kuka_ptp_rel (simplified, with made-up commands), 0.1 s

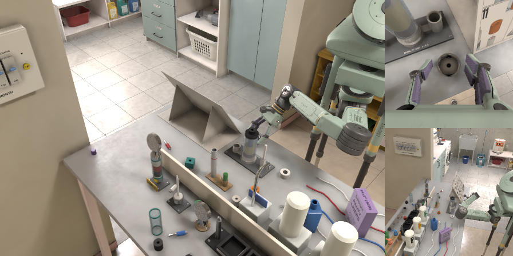R joints -20 105 78 145 109 87 -95, 508 -306 917, 51 -32 -80, -54 -84 0, 72. Torso joints 620. Base. Camera 1626 188 1944, -61 -47 -64, -60 80 -1

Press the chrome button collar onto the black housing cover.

GRIP(36.3)
